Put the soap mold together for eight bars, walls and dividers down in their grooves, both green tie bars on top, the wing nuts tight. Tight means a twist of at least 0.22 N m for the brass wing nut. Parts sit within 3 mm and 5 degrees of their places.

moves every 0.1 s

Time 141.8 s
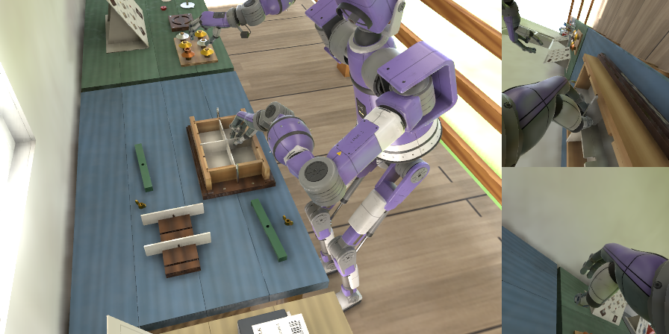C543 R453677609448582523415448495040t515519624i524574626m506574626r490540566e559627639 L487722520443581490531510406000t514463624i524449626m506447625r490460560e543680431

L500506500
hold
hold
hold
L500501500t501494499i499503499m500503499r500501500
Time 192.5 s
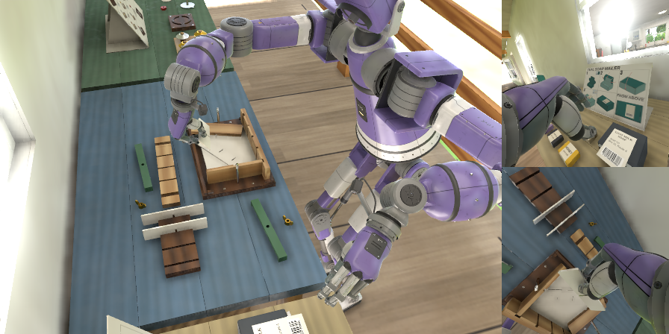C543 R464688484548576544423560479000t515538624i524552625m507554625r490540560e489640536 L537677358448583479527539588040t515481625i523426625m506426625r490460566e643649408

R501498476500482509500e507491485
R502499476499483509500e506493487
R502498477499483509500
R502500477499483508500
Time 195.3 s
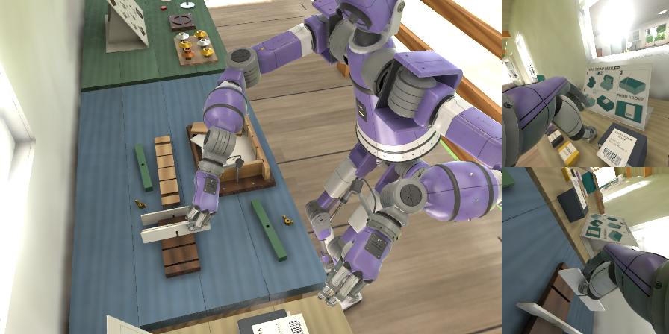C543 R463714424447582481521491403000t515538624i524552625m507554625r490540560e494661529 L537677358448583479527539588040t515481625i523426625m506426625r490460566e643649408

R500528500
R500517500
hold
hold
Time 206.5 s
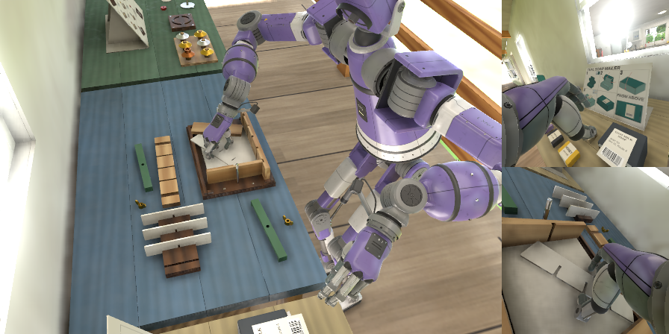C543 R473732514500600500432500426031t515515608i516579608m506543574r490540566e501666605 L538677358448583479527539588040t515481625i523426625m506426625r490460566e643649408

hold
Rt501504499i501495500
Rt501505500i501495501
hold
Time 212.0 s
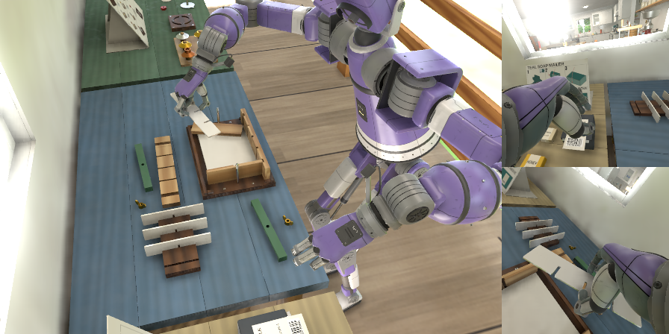C543 R455692515505600492422499438022t517521607i517572607m506544565r490542558e497650605 L528673377464589527580515559026t515474624i523433625m506433626r490460566e635645404

R484497499498504499500 L489497518504518494500
R484497498498504498500 L489497518504518494500
R485497498498505498500 L489498518503518493500
R485497498498505499500 L489498518502518493500
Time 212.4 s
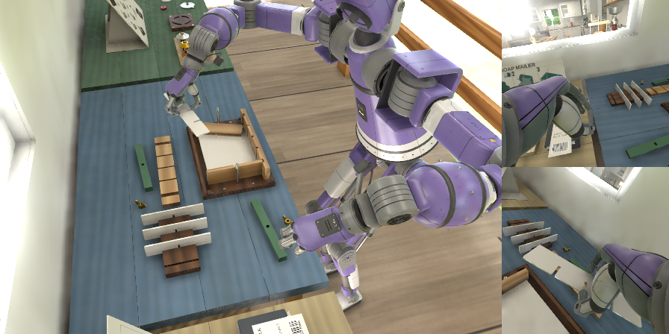C543 R449690514508599489418500443022t517521607i517572607m506544565r490542558e496650602 L524672385481590539593504536026t515474624i523433625m506433626r490459566e625644399

R485497499498504499500 L489498518502517493500
R487497499499503499500 L489498519502517493500
R492498500 L489498519501518492500
R497499500500501500500 L489498519500518492500
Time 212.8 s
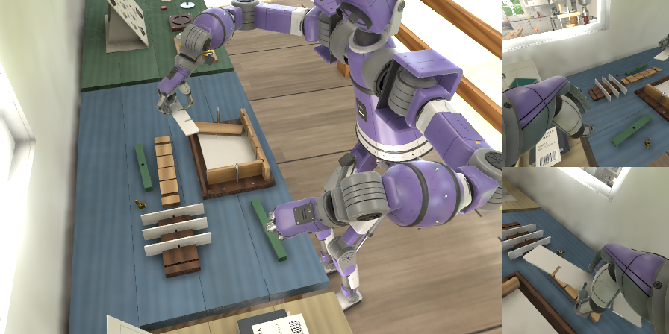C543 R444689514509599487415500447022t517521607i517572607m506544565r490542558e494650600 L520671393501590544599494511026t515474624i523433625m506433626r490459566e612643396

R499500500 L489498520500518493500
L489498520500518493500e466492498
L489499520499518493500
L489498519499518493500
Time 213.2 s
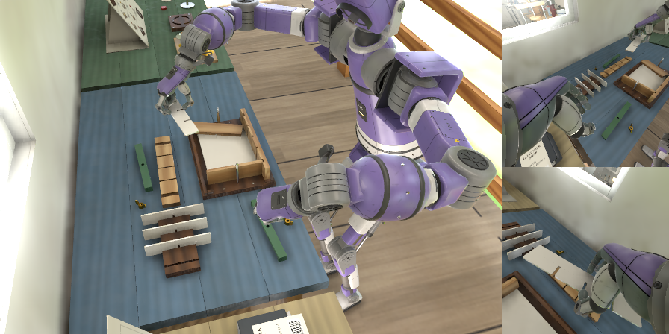C543 R444689514508599487415500447022t517521607i517572607m506544565r490542558e494650600 L516671401522589540597483484026t515474624i523433625m506433626r490459566e598640395

Rt499504498i501496499 L489499520498518493500
L489499521498518493500
L489499521497518493500
L489500521497518493500
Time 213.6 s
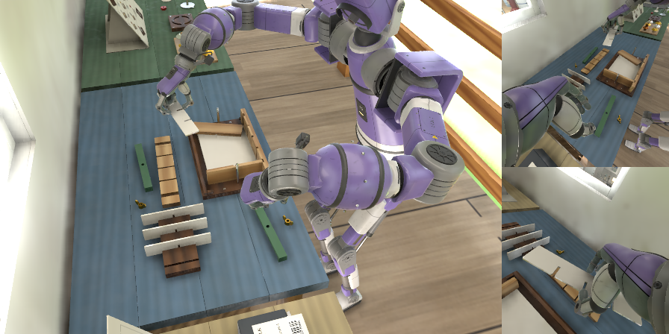C543 R444689514508599487415500447022t516521607i517572608m506544565r490542558e494650600 L513670409538587532589474463026t515474624i523433625m506433626r490459566e584638397

L489500521496518494500
L490500521496517494500
L490499521496518494500e469490514
L490499521495518495500e470491514
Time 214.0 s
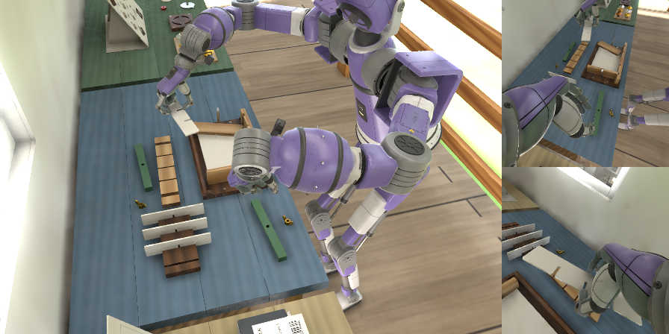C543 R444689514508599487415500447022t516521606i517572608m506544565r490542558e494650600 L508670417554583513572463441026t515474624i523433625m506433626r490459566e570635401

Re500498501 L490499522495518495500e471493516
L491502522495517495500
L491497522495518497500
L491502522494519496500
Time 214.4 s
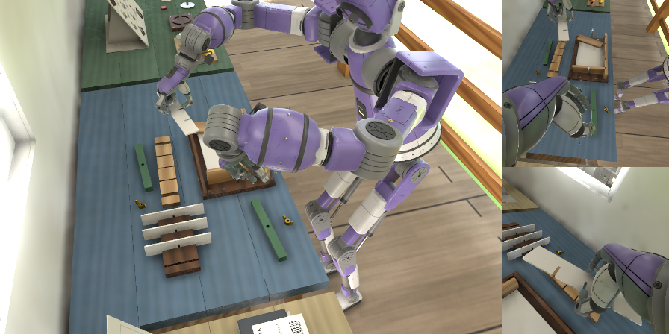C543 R444689514508599487415500447022t516521606i517572608m506544565r490542558e494650600 L504670426560580492552454428026t515474624i523433625m506432626r490459566e558633408

L491500522493518496500
L492500521494517497500e479490519
L495500513496511498500
hold
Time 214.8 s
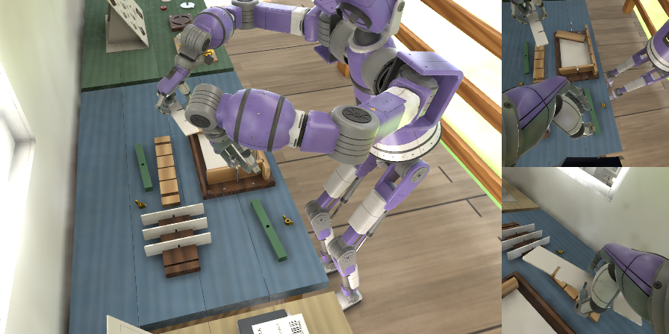C543 R443689514508599487415500447022t516521606i517572608m506544565r490542558e494649600 L501669433559576472532446422026t515474624i523433625m506432626r490459566e549630415

L500501500500500500500
hold
L500500501500501500500
L497500509497507499500e493491509
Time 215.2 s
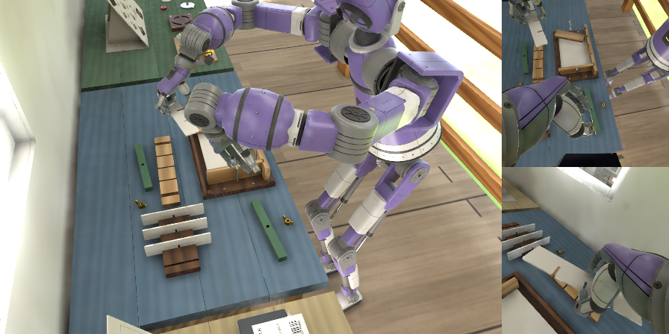C543 R444689513508599487415500447022t516521606i517572608m506544565r490542558e494649600 L501670433559575471531446422026t515474624i523433625m506432626r490459566e549630415

L494500518495514499500e485488517
L492500523493518499500e483485522
L492501522493518499500e484485523
L492501521493518499500e485482525
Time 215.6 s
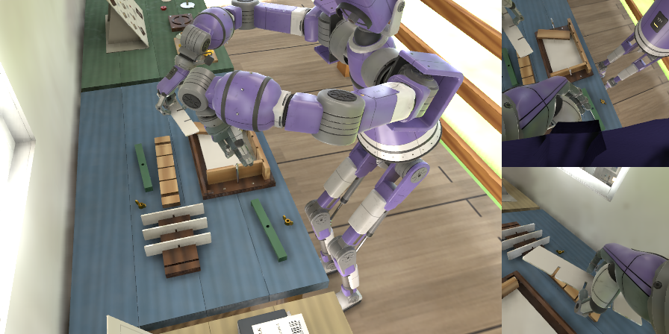C543 R444690514508599487415500447022t516521606i517572608m506544565r490542558e494650600 L498670439553571454515439422026t515474624i523433625m506432626r490459566e542624423

L493501521493518499500e487487524
L493501521493518500500e489490522
L493502521493518501500
L493501521493518501500
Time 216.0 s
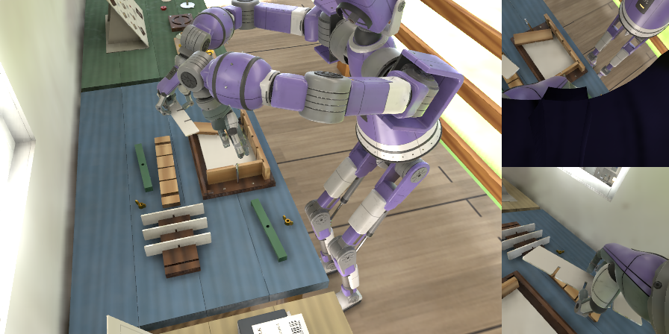C543 R444689514508599487415500447022t516521606i517572608m506544565r490542558e494649600 L494670448537565433492430429026t515474624i523433625m506433626r490459566e537620433

L494502522493518501500
L494501521493518502500
L494501521494518503500
L494502521494518503500
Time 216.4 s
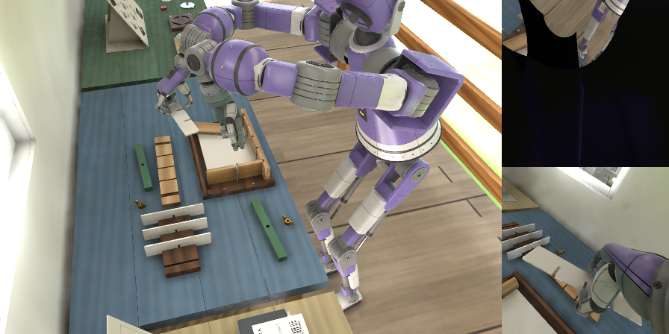C543 R444689514508599487415500447022t516521606i517572608m506544565r490542558e494649600 L490670457516558420476423440026t515474624i523433625m506432626r490459566e533618440

L494502520494518504500
L494502520494518504500e496493516
L494502520494518504500e498492515
L494503520495518504500e497495514
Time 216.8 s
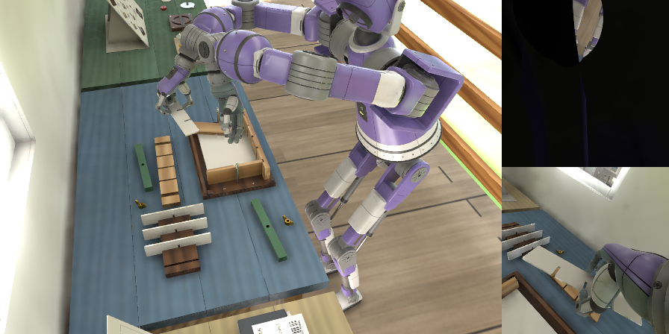C543 R444689514508599487415500447022t516521606i517572608m506544565r490542558e494649600 L487671465491550414467417455026t515474624i523433625m506432626r490459566e531616447

L494503519495518505500e498495512
L494502518495518505500
L494503518496518505500
L494503519496518506500
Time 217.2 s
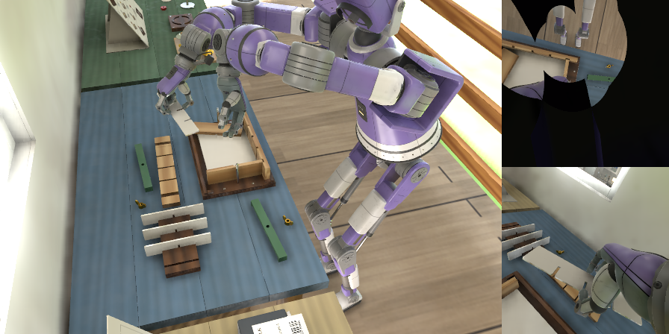C543 R444689514508599487415500447022t516521606i517572608m506544565r490542558e494650600 L483672473465542416463412471026t515474624i523433625m506432626r490459566e530614452

L494503518496518506500
L494503518497518506500
L494503518498519506500
L494503518498518507500
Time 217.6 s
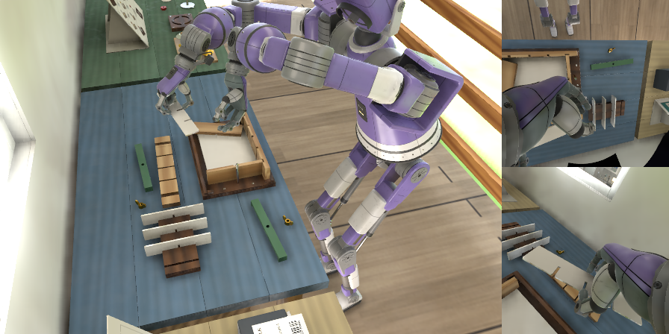C543 R444689514508599487415500447022t516521606i517572608m506544565r490542558e494650600 L479673481441534427465408485026t515474624i523433625m506433626r490459566e530613454

L494504518498518507500
L494504517498518507500
L493504517499519507500
L493504517500519507500
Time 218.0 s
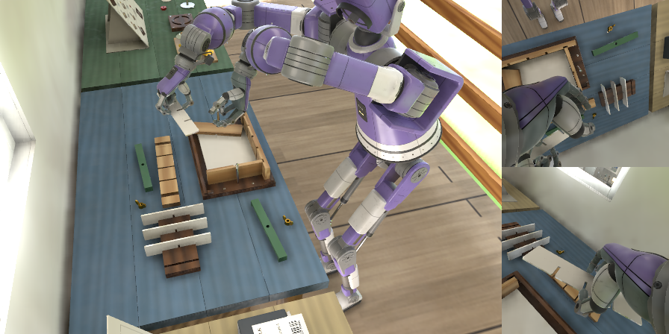C543 R444689514508599487415500447022t516521606i517572608m506544565r490542558e494650600 L476674488423526442471404495026t515474624i523433625m506433626r490459566e530613455

L493504516500518507500
L493504516500518507500
L493504516501518507500
L493504517501518507500
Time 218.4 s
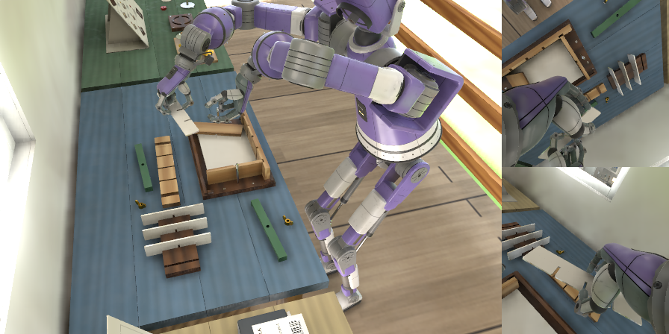C543 R444689514508599487415500447022t516521606i517572608m506544565r490542558e494650600 L472675497407516468482402502026t515474624i523433625m506432626r490459566e530613453

L493504516502518507500
L492505516502519507500
L491506516502519507500
L492512515503517506500
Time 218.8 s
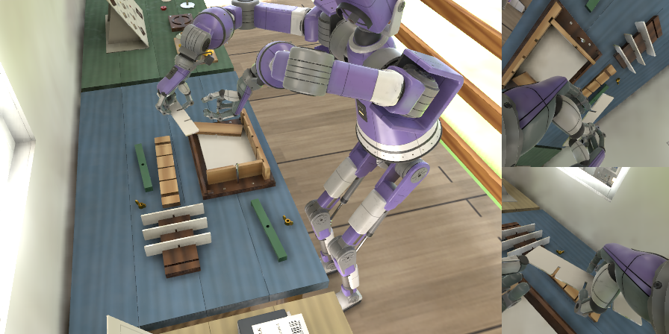C543 R444689514508599487415500447022t516521606i517572608m506544565r490542558e494650600 L468677505400506494493400503026t515474624i523433625m506433626r490459566e530616449

L493519513503515505500
L496526509502510503500
L499527504501505502500
L500517501
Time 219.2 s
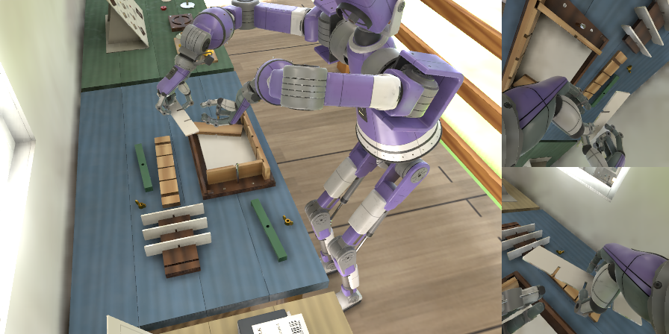C543 R444689514508599487415500447022t516521606i517572608m506544565r490542558e494650600 L466686509400501509499400500026t515474624i523433625m506433626r490459566e528625447

hold
hold
hold
L493501499500499499500
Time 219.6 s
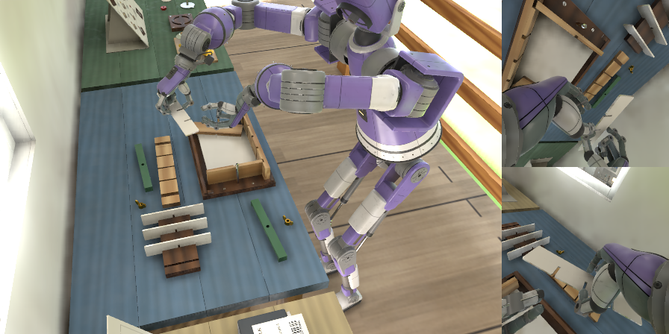C543 R444689514508599487415500447022t516521606i517572608m506544565r490542558e494650600 L466688509400501509499400500026t515474624i523433625m506433626r490459566e528626447

L485501498501498498500
L481501498
L481500497502499499500
L483501497501499499500
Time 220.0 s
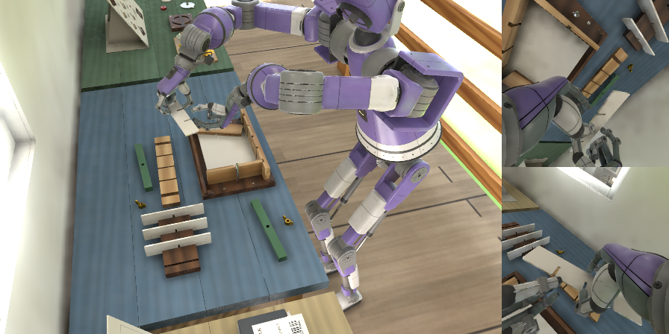C543 R444689514508599487415500447022t516521606i517572608m506544565r490542558e494650600 L458688508400503507497400498026t515474624i523433625m506433626r490459566e527627447

L484500497
L486500497
L487500497
L493501498
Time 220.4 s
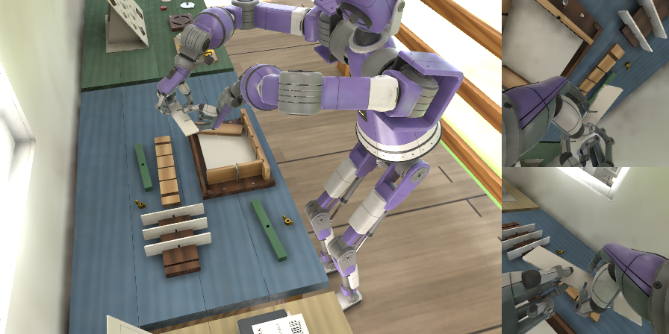C543 R444689514508599487415500447022t516521606i517572608m506544565r490542558e494650600 L453688507400503506497400498026t515474624i523433625m506433626r490459566e527628448

hold
L500500500
hold
Lt500498500i500502500m500504499
Rt500503499i500495498 Lt500496500i500504500m500506499
Li500504500
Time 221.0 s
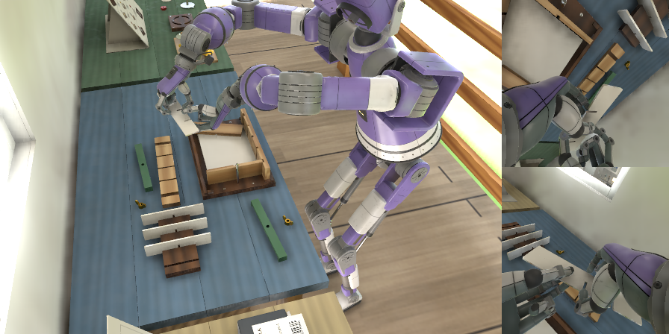C543 R444689514508599487415500447022t516521606i517572608m506544565r490542558e494650600 L452688506400503506496400498024t515473624i523433625m506434625r490459566e527628448

Lt500496500i500504500m500505500
Lt500497500i500504500m500504500
Lt500497500i500504500m500504500
Lt500497500i500505500m500505500
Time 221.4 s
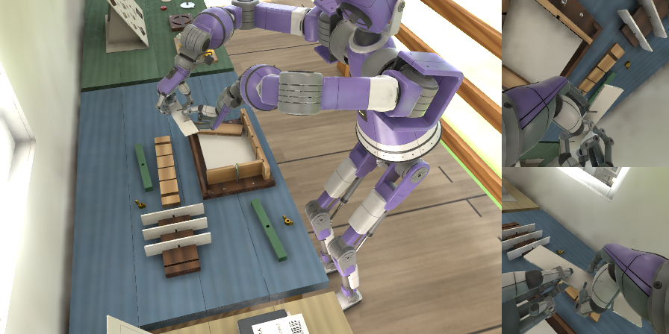C543 R444689514508599487415500447022t517521607i517572608m506544565r490542558e494650600 L452688506400503506497400498013t515468624i523439625m506441625r490459566e527628448

Lt500496500i500505500m500504500
Lt500496500i500505500m500505500
Lt500496500i500505500m500505500
Lt500496500i500505500
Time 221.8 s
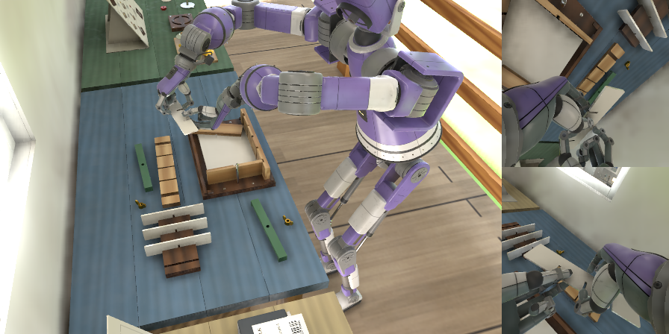C543 R444689514508599487415500447022t517521607i517572608m506544565r490542558e494650600 L452688506400503506497400498004t515464624i524445625m506446625r490459566e527628448

Lt499500500i500502500m500501500
Lt500494498i499502499m499503498r500500499
Lt501487495i499504497m499506496r500500497
Lt502483494i498506497m499508496
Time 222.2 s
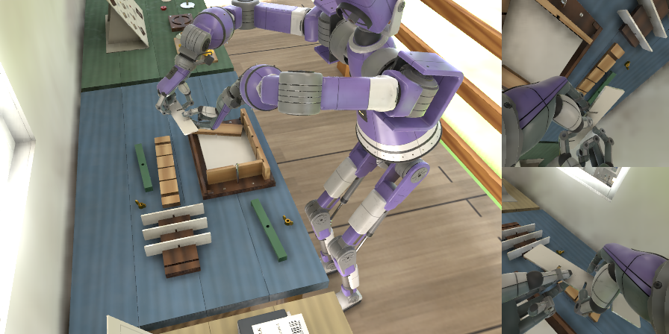C543 R444689514508599487415500447022t517521607i517572608m506544565r490542558e494650600 L452688506400503506497400498000t515462624i523447625m506447625r490459564e527628448

Lm500508496r500500497
Li499507498m500509496r500500497
hold
Li499507497r500500497
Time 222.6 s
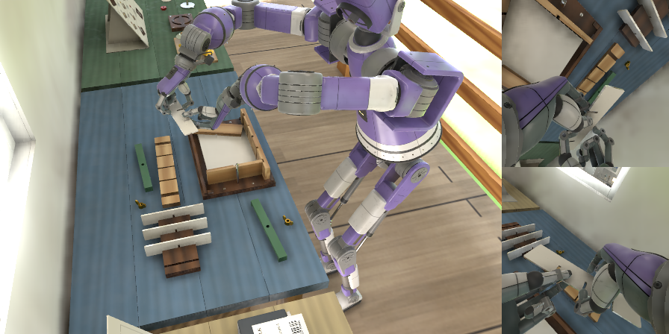C543 R444689514508599487415500447022t517521607i517572608m506544565r490542558e494650600 L452688506400503506496400498000t516462624i524448625m507448625r490459561e527628448

Lr500500497
hold
Lr500499497
hold
hold
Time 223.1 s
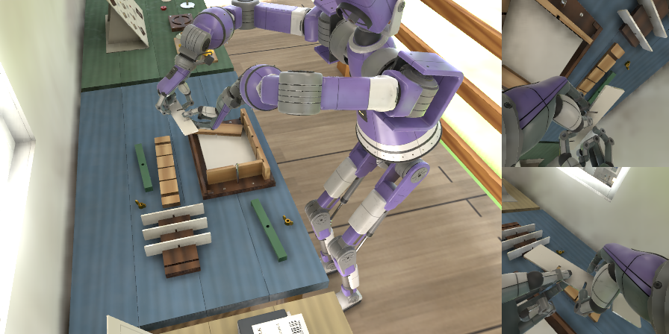C543 R444689514508599487415500447022t517521607i517572608m506544565r490542558e494650600 L452688506400503506496400498000t516462624i524448625m507448625r490458557e527628448

Lm498509495r499499499
hold
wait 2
Lr500501503
hold
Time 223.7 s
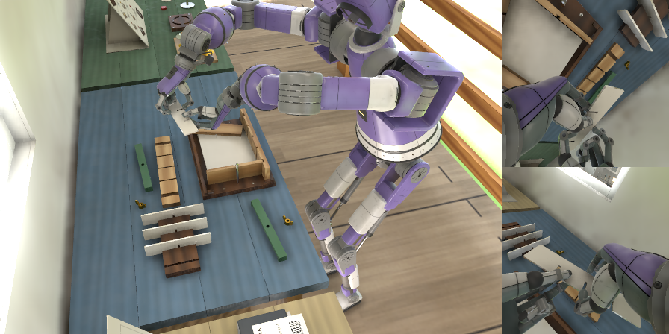C543 R444689514508599487415500447022t517521607i517572608m506544565r490542558e494650600 L452688506400503506496400498000t515462624i524448625m506448625r489458557e527628448

hold
Lr500501502
Lr500502501
L500500500
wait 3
Rt499502500i500497499
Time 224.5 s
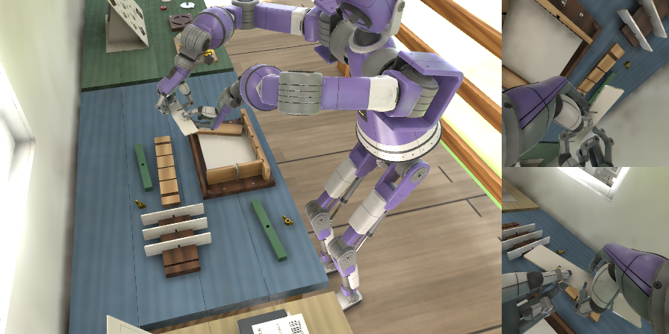C543 R444689514508599487415500447022t517521607i517572608m506544565r490542558e494650600 L452689506400503506496400498000t515462624i524448625m506448625r489461560e527628448

Rt501500500i500499500
Rt500499500i500501500
Rt500498500i500502500
Rt499497500i500503500
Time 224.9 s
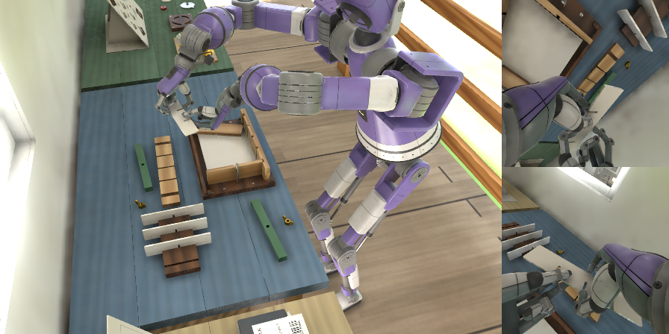C543 R444689514508599487415500447024t517520607i517573608m506544565r490542558e494650600 L452688506400503506496400498000t515462624i524448625m506448625r489461560e527628448

Rt499495501i499506500m500500502r500499502
Rt498490508i498510508m500499505r500499505
Rt499492509i499509510m500500506r500499506
Ri499506508m500500506r500499505
